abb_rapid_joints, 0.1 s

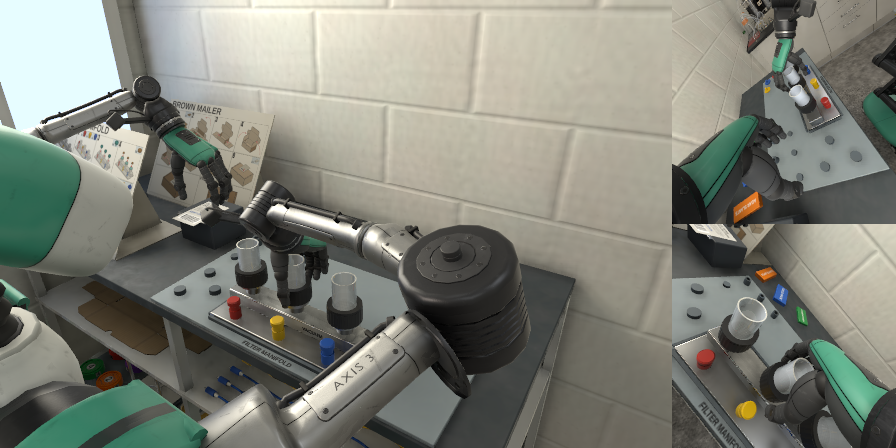R joints 120 26 -102 109 73 -66 68, 494 39 98, 0 -1 -100, 94 35 0, 68, tips 15 5 124, 21 88 126, 4 88 125, -12 88 122, -28 91 109. L joints 126 61 -104 75 133 -86 -63, 530 316 187, 1 1 -100, -20 98 0, 70, tips 15 -4 125, 21 -89 125, 4 -90 126, -13 -90 122, -27 -90 109. Torso joints 219. Base. Camera -6 -434 564, 71 54 -45, 59 -80 -2
T_ROB_R: MoveAbsJ [120.3,26.3,-102.1,108.6,73.2,-65.5,68.4], vmax, fine, tool0;
T_ROB_R: g_MoveTo 68.2;
T_ROB_R: Set_thumb [15.2,5.0,124.3];
T_ROB_R: Set_index [20.7,88.1,125.5];
T_ROB_R: Set_middle [3.5,88.1,125.1];
T_ROB_R: Set_ring [-12.0,88.5,121.8];
T_ROB_R: Set_little [-27.6,90.8,108.6];
T_ROB_L: MoveAbsJ [126.0,61.2,-104.1,74.7,132.8,-85.9,-63.1], vmax, fine, tool0;
T_ROB_L: g_MoveTo 70.3;
T_ROB_L: Set_thumb [15.2,-4.0,124.6];
T_ROB_L: Set_index [20.8,-89.2,125.5];
T_ROB_L: Set_middle [3.8,-89.5,125.6];
T_ROB_L: Set_ring [-12.7,-89.7,121.8];
T_ROB_L: Set_little [-27.1,-90.3,108.8];
Set_torso [219.3];
Set_base [0.0,0.0,0.0];

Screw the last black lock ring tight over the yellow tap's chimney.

T_ROB_R: MoveAbsJ [115.2,31.9,-98.6,106.0,84.1,-54.2,33.5], vmax, fine, tool0;
T_ROB_R: g_MoveTo 68.4;
T_ROB_R: Set_thumb [15.3,4.5,124.4];
T_ROB_R: Set_index [20.7,88.4,125.5];
T_ROB_R: Set_middle [3.5,87.7,125.1];
T_ROB_R: Set_ring [-12.0,88.7,121.8];
T_ROB_R: Set_little [-27.6,91.0,108.9];
T_ROB_L: MoveAbsJ [126.0,61.2,-104.1,74.7,132.7,-85.9,-63.2], vmax, fine, tool0;
T_ROB_L: g_MoveTo 69.7;
T_ROB_L: Set_thumb [15.5,-4.6,124.6];
T_ROB_L: Set_index [20.8,-89.9,125.4];
T_ROB_L: Set_middle [3.8,-89.7,125.6];
T_ROB_L: Set_ring [-12.7,-90.4,121.7];
T_ROB_L: Set_little [-27.2,-91.3,108.8];
Set_base [0.0,0.1,0.0];
